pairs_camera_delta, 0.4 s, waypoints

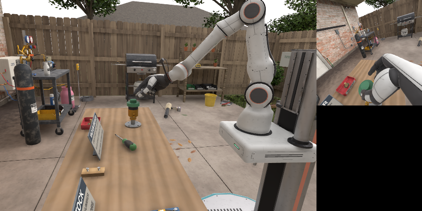R -120 -71 1156, -75 66 -7, -33 -28 90, 37, tips 21 26 177, 22 107 178, 9 61 105, -14 57 93, -30 55 84. Camera 460, 4 -96 -28

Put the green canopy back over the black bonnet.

position x=+50 y=-49 z=+3 rotation rx=+0.3 ry=-0.1 rz=+0.6 grip=+1 thumb thumb_x=+0 thumb_y=+0 thumb_z=+0 middle middle_x=+0 middle_y=+0 middle_z=+0 ring ring_x=+0 ring_y=+0 ring_z=+1 little little_x=+0 little_y=+1 little_z=+1
